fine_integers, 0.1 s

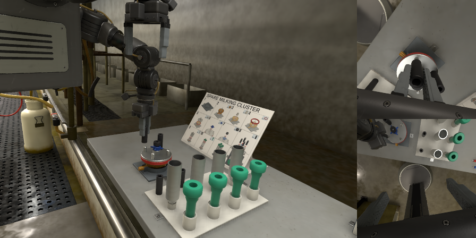R 374 -104 452, 0 0 -100, 0 -100 0, 110. L 531 23 148, 0 0 -100, 99 12 0, 22. Base. Camera -111 -530 460, 81 51 -29, 55 -83 7
37361,-10434,45246,-31408,3,19,11000,53069,2274,14763,-20873,-23470,-5,2203,0,0,0

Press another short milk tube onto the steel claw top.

37277,-10293,45280,-31414,5,14,11000,53283,1769,14046,-20914,-23516,-34,873,-9,0,1
